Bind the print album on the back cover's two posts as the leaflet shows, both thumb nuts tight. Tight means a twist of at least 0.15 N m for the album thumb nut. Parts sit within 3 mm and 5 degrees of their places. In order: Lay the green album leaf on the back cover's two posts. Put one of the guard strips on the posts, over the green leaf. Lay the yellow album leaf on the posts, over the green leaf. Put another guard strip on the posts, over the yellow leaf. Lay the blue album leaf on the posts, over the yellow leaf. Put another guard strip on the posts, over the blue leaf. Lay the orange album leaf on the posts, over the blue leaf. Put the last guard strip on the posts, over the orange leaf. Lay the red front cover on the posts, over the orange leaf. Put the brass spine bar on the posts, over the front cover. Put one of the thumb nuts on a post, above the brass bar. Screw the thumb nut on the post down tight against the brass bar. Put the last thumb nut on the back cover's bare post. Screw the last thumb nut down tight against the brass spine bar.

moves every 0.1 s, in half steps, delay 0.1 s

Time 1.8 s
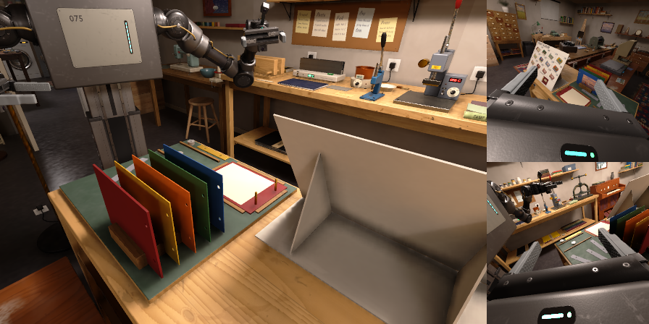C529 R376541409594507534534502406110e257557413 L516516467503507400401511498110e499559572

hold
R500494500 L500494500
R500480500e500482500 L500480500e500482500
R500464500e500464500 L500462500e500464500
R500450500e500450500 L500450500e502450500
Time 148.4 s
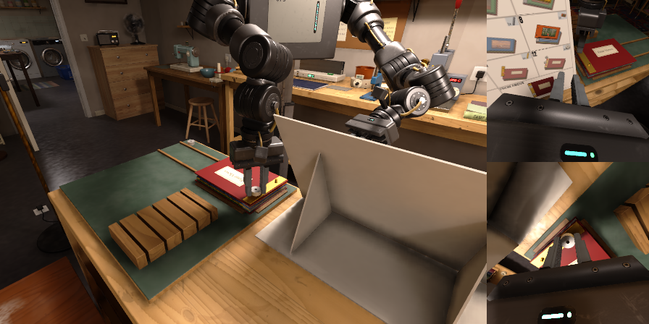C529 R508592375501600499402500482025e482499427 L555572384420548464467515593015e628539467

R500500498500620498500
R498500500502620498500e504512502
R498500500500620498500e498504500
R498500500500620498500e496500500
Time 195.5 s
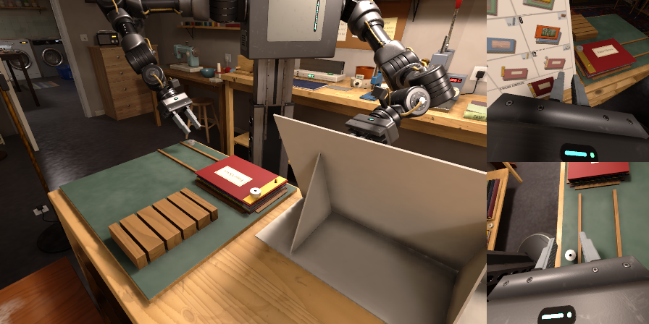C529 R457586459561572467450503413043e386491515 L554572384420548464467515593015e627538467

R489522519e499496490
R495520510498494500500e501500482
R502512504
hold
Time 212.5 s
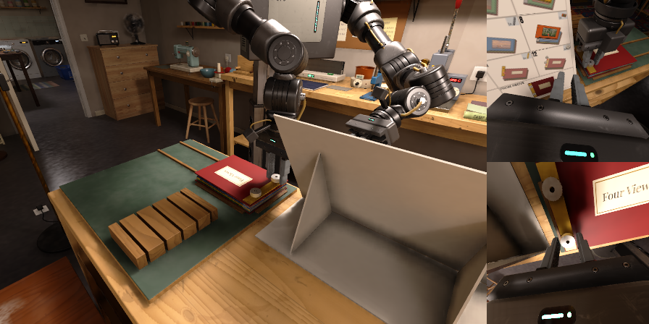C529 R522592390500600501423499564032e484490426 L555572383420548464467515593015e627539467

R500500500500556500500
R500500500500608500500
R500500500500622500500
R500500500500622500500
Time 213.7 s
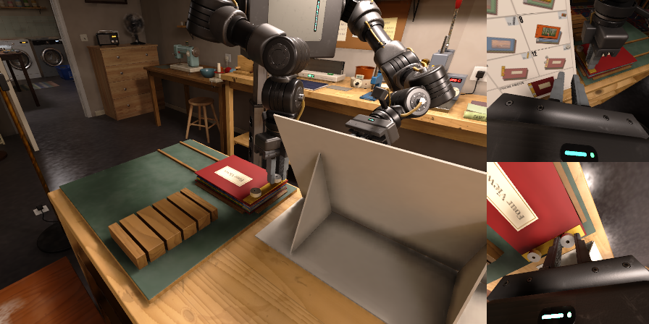C529 R522592390500600500586500551025e480499427 L555572383420548464467515593015e627538467

R500500504502614500500e502520500
R502500504502576500500
hold
R502500504500506500500
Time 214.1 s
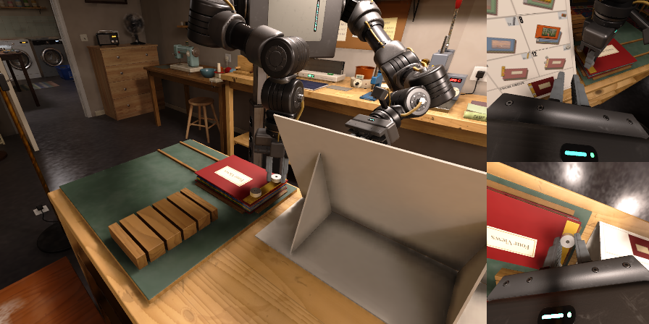C529 R522592390500600500598500479025e480503427 L554572383420548464467515593015e627538467

hold
hold
hold
R502500502500452500510
R502500502500406500507
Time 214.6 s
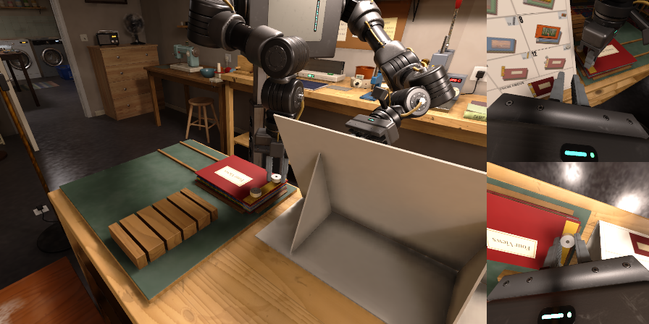C529 R522592390500600500597500477025e479503427 L555572383420548464467515593015e627538467

R502500502500378500500
R502500502500378500500e506472496
R500500500500378500500
R500500500500378500500
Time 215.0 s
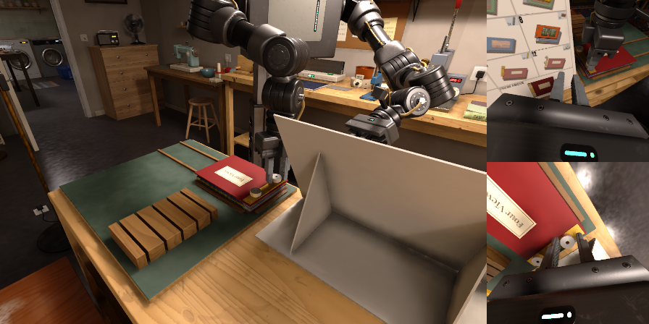C529 R522592390500600500588500547032e480499427 L554572384420548464467515593015e627538467

R500498500500378500500
R500498500500378500500e512470499
R498500502500378500500
R500498500500378500500
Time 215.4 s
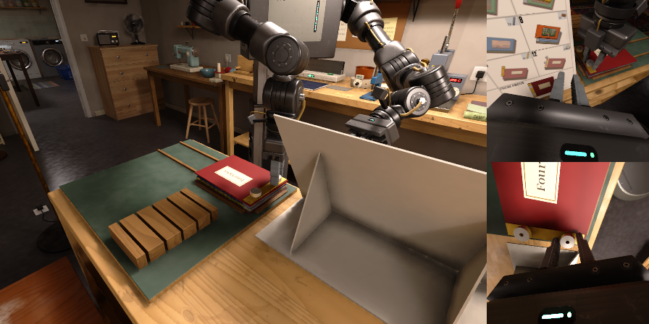C529 R522593390500600500525500597032e482494426 L555572383420548464467515593015e627538467

R500500500500380500500
R500498500500378500500e504490498
R500500500500378500500e500502498
R500500500500394500483
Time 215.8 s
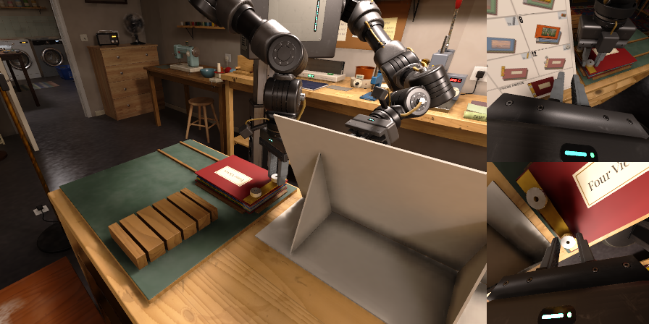C529 R522592390500600500454500589032e484490426 L555572384420548464467515593015e627538467

R500500500500472500500
R500500502500556500500
R500500500500608500500
R500500500500620500500
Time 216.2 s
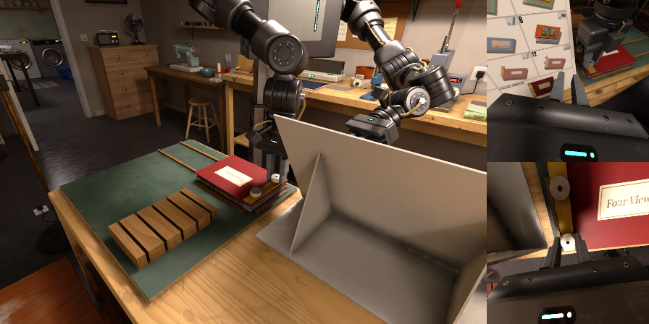C529 R522593390500600500421499561025e483491426 L554572384420548464467515593015e627538467

R500500500500622500500
R500500500500622500500
R500500500500620500500
R500500500500620500500e494520502
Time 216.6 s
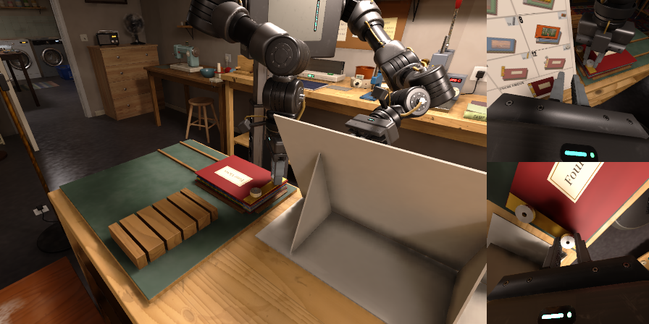C529 R522593390500600501500499600025e481497427 L555572384420548464467515593015e627538467

R500500500500622500500e498508500
R500500500500622500500e498500500
R500500500500620500500e498500500
R500500500500622500500e498500500
